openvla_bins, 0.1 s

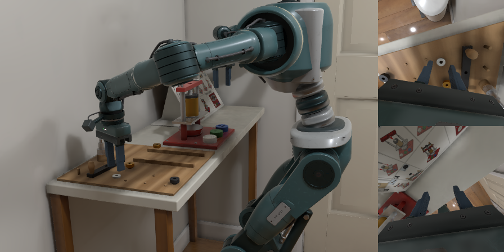R 140 -177 1811, 3 96 26, 76 -19 62, 59. L -205 107 1202, 3 96 26, -66 -18 73, 40. Base. Camera 455, -3 -97 -26

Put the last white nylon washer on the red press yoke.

128 128 128 128 128 128 137 128 130 128 128 128 128 93 128 128 128
